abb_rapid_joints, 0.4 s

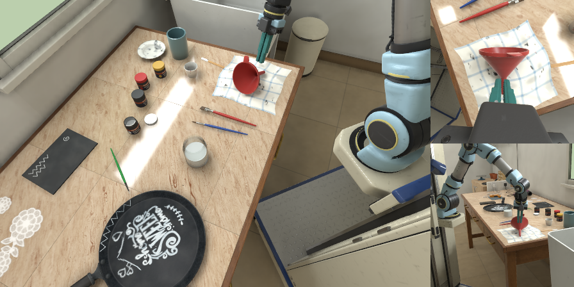R joints 88 29 3 107 19 56 -117, 268 -584 94, 28 20 -94, 34 -94 -9, 4. Torso joints 557. Camera 652 12 683, -16 -49 -86, -93 37 -4
MoveAbsJ [88.0,28.6,3.0,107.5,19.4,55.8,-116.6], vmax, fine, tool0;
g_MoveTo 4.1;
Set_torso [557.4];

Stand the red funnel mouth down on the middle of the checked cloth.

MoveAbsJ [100.4,36.7,8.7,104.9,29.4,60.2,-134.1], vmax, fine, tool0;
g_MoveTo 34.0;
